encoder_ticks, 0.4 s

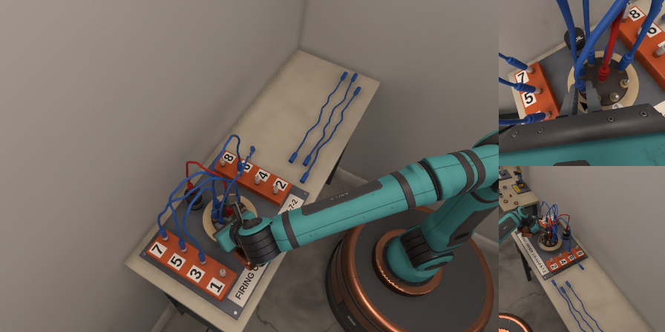R joints -23 5 106 -44 57 -97, 747 154 106, 50 -41 -76, -63 -78 0, 16. Camera 625 523 1014, 8 -53 -84, -98 -17 2
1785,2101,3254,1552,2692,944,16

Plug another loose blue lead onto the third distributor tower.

1788,2108,3263,1550,2681,950,0
